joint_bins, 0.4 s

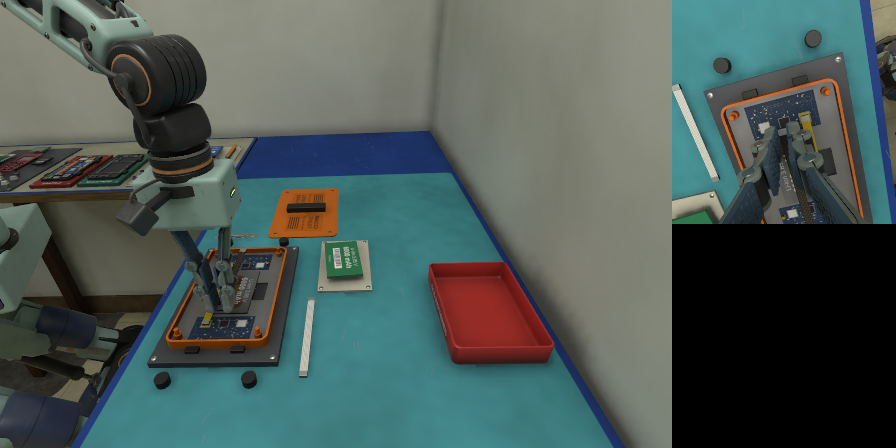R joints 31 27 -11 95 6 57 -111, 421 -327 63, 0 -1 -100, -92 40 -1, 9. Torso joints 220. Base. Camera 435 -750 400, 30 80 -52, 93 -38 -4

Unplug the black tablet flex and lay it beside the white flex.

134 164 124 67 136 153 121 0 128 128 128 128
